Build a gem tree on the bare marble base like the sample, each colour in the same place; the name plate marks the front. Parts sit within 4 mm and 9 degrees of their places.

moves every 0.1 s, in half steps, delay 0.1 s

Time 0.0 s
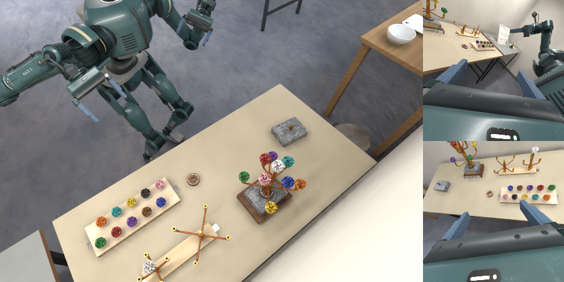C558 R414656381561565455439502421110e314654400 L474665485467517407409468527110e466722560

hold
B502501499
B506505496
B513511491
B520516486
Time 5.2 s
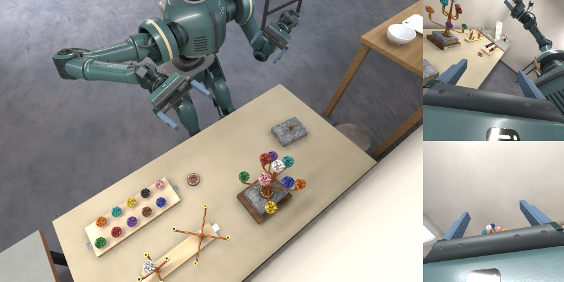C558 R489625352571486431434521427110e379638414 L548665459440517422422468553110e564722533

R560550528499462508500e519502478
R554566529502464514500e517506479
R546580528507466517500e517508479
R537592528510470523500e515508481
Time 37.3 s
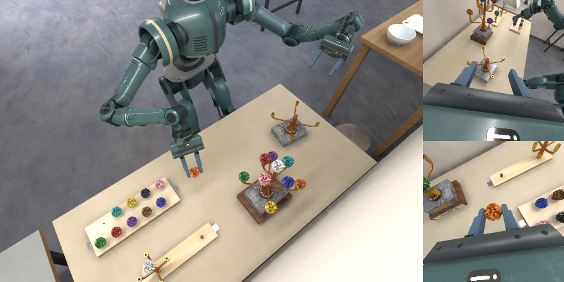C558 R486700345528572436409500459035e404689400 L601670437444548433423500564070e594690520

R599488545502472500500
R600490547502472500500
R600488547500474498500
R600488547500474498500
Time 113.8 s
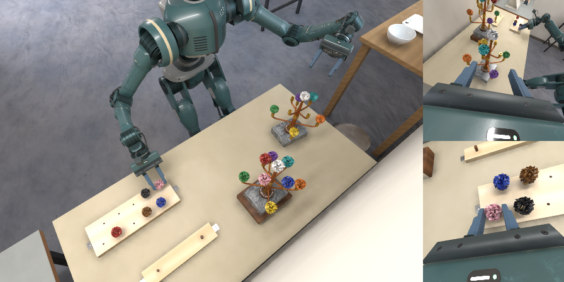C558 R445725342543567440418500442036e391711440 L601670437444548433423500564070e594690520

hold
R500498500
R500490500
R500480500
R500466500
R504452501
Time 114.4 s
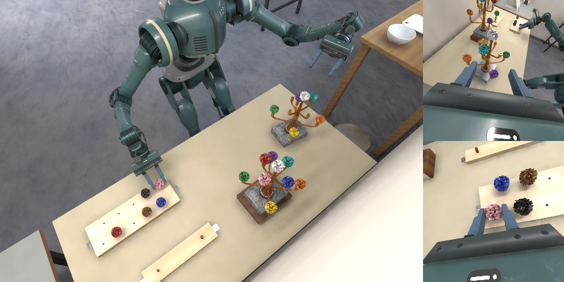C558 R445722342543568440419500442036e391710439 L601670437444548433423500564070e594690520

R522444510500496500500
R544442521500490500500
R566444531500486500500
R582450540500482500500
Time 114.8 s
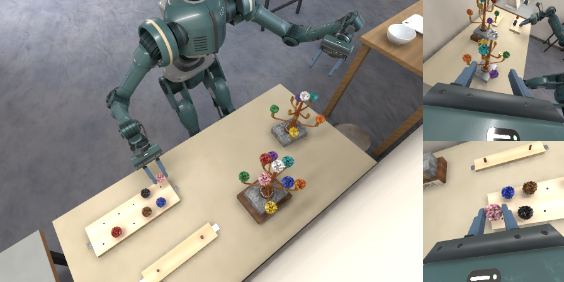C558 R451710345545567442421500438036e390707432 L601670437444548433423500564070e594690520

R591456543500482500500
R593460544500480500500e520488452
R593462544500480498500
R595464544502480498500
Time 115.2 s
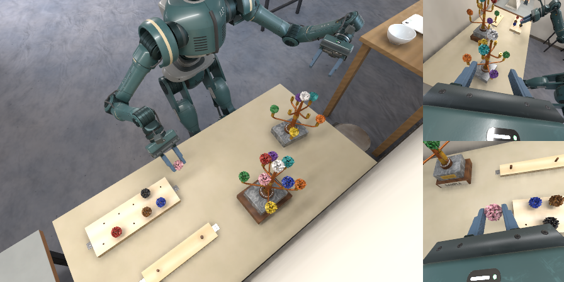C558 R471701354553568449431500428036e394704422 L601670437444548433423500564070e594690520

R595466546502480500500
R594466546500480500500
R594466546500480498500
R595466544500480498500e569492445
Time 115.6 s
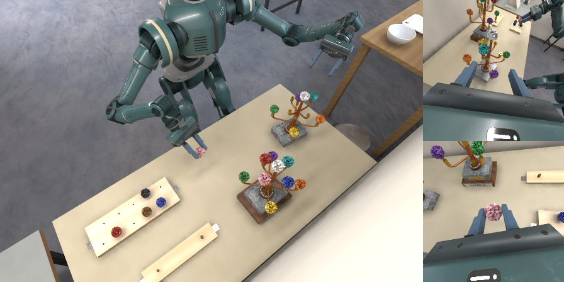C558 R491694364560568457441500419036e402699409 L601670437444548433423500564070e594690520

R595468544500480500500e584498449
R595468546500480500500e594500455
R595466546500480498500
R595466546502480498500
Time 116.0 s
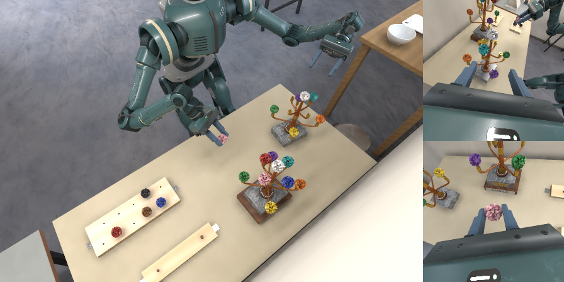C558 R511687373565568466454500411036e421698398 L601670437444548433423500564070e594690520

R594466546502480500500
R594466546500480500500
R594466546500480498500
R594468546500480498500
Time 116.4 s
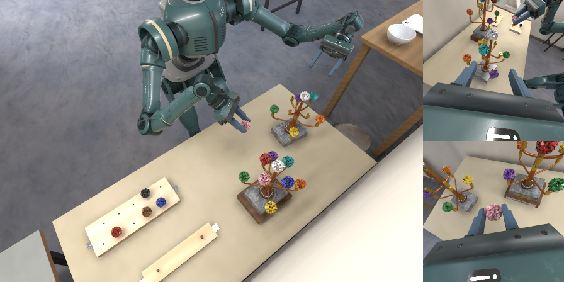C558 R532680383569568476467500406036e443695393 L601670437444548433423500564070e594690520

R594468546500480500500e596480501
R594470546500480500500e595476508
R594472546500480498500e588474513
R594476546500480498500
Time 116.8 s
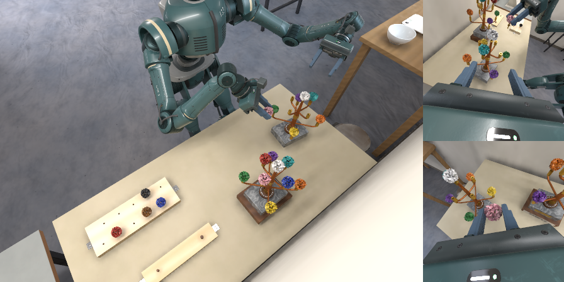C558 R552674392572568487482500402036e463689394 L601670437444548433423500564070e594690520

R592486547500482498500
R585498542500484498500
R554512527500488500500
R520524509
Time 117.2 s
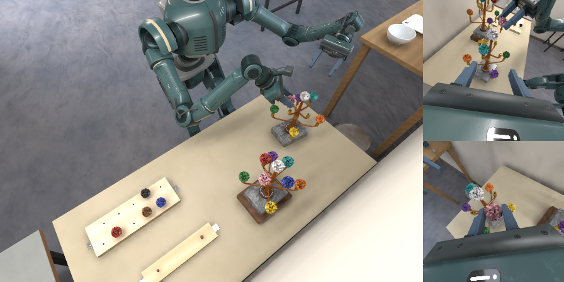C558 R571671401574568496495500400036e476684398 L602670437444548433423500564070e594690520

R500524500
R498516498
R500508500
hold
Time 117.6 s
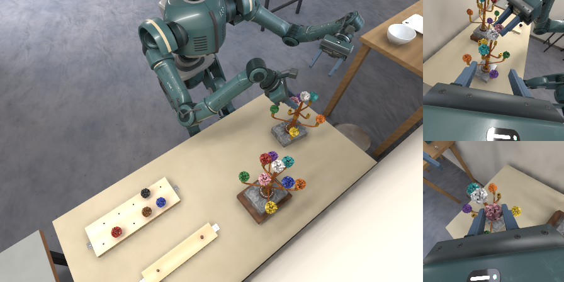C558 R572675402573568497496500400036e475687398 L601670437444548433423500564070e594690520

R500502500
hold
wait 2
R498504500502500498500
R498506498
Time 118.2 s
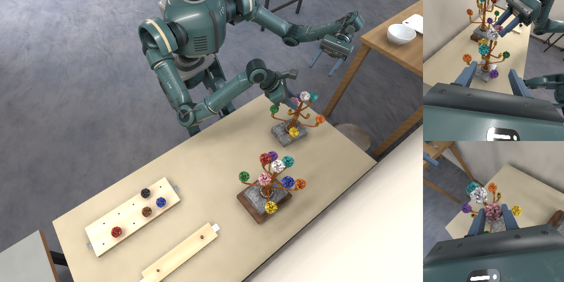C558 R572676402574568497496500400036e474687398 L601670437444548433423500564070e594690520

R498508498
R500510500
R500512500
R500512500
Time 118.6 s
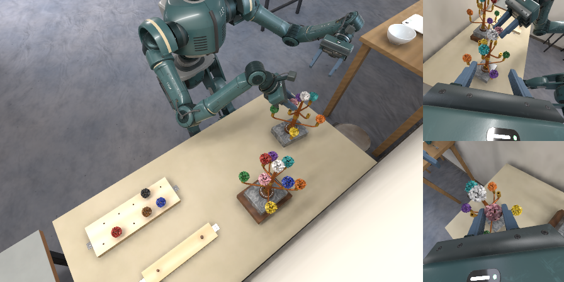C558 R572678402574567498496501400036e473689398 L601670437444548433423500564070e594690520

R500510500
R500508500
hold
R500502500
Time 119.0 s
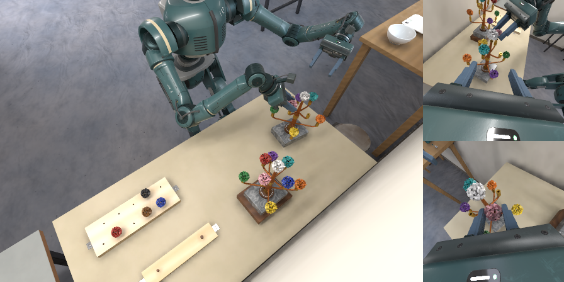C558 R572680402574567498496501400036e473690399 L601670437444548433423500564070e594690520

hold
hold
R500504500
R500508500
R500508500
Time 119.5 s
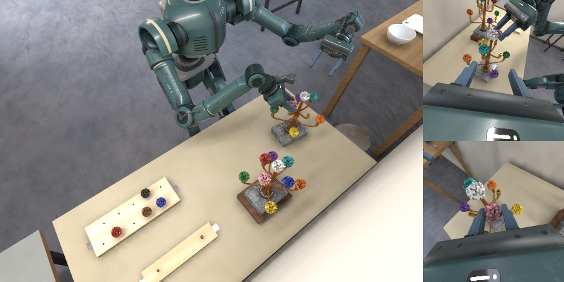C558 R572681402574567498496501400036e472690399 L601670437444548433423500564070e594690520

R500504500500500500510
R500502500500500500508
hold
hold
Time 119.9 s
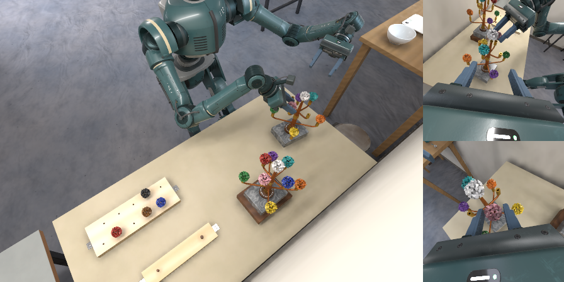C558 R572682402574567498496501400044e472691399 L601670437444548433423500564070e594690520

hold
R494494501
R486484500
R478472500
R467466498e492494491
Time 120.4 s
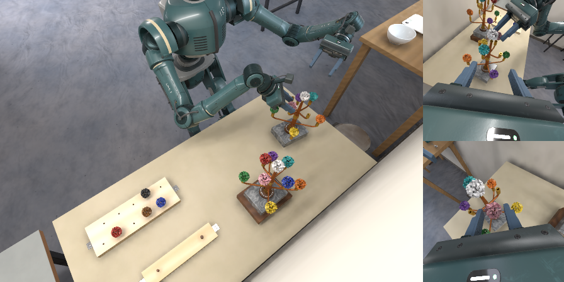C558 R569678402574567498496501400044e471690398 L601670437444548433423500564070e594690520

R449470489500504502500
R433482475501510504506
R420496461501514504500
R412508451503516504500
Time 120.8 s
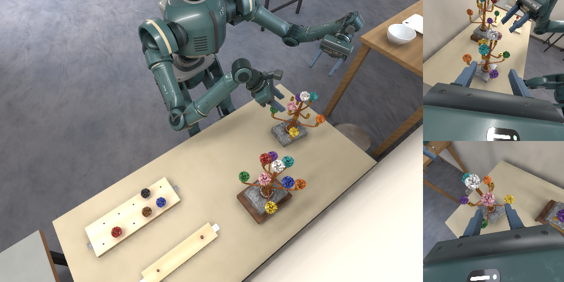C558 R556674397573568493489501401050e463690394 L601670437444548433423500564070e594690520

R411518445503518506500
R411522445503518506500e424518493
R413524444503518506500
R413526444503520506500
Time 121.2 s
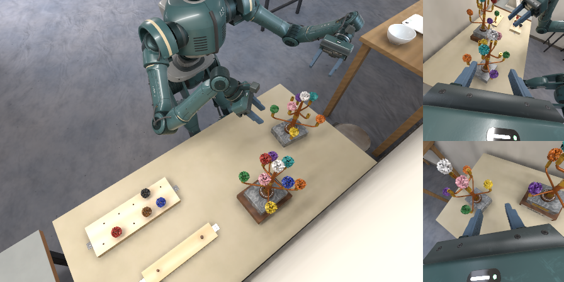C558 R536679386569571485476503403050e446693393 L601670437444548432423500564070e594690520

R413526442501520506500
R415528442501520506500
R415530442503520506500e421506514
R413528444503520506500
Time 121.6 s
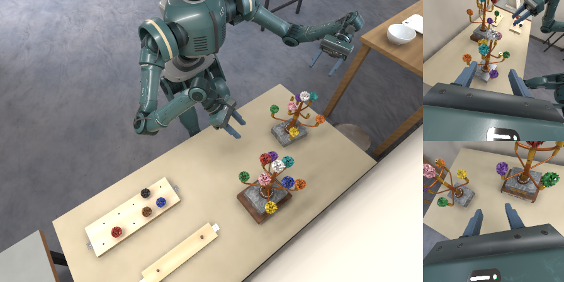C558 R517684374563574476462503408050e427695394 L601670437444548433423500564070e594690520

R413528444503520506500
R413528444503518506500
R413528442503518506500e429494525
R415528442501520506500e437494525
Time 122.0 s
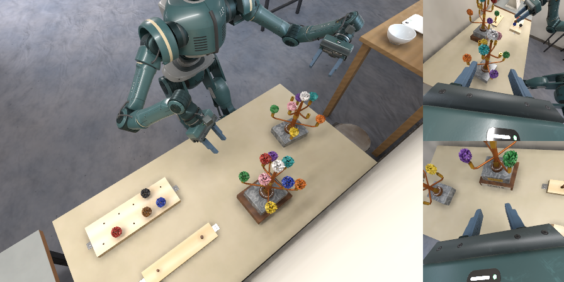C558 R498690362557576470449504414050e411694399 L601670437444548433423500564070e594690520

R415528444501520506500e442492527
R413528444503520506500e446492528
R411528443503520506500e452496529
R413530442503520506500e462498525
